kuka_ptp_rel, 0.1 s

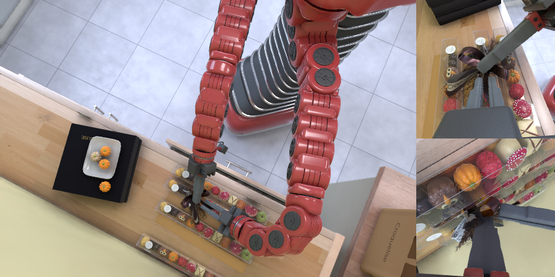R joints -50 30 -6 -1 7 -10 36, 521 557 63, 34 76 -56, -49 65 58, 0. L joints 82 33 -9 -2 47 -35 -106, 496 585 65, 50 -52 -69, -72 -69 -1, 8. Torso joints 715. Camera 495 572 1029, -5 -19 -98, -97 25 1

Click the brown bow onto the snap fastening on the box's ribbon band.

R: PTP_REL {A1 3.63, A2 0.15, A3 -2.56, A4 0.21, A5 -2.62, A6 -0.35, A7 3.17}
L: PTP_REL {A1 0.45, A2 0.12, A3 -0.33, A4 -0.17, A5 0.14, A6 0.13, A7 -0.13}
L: GRIP(0.0)
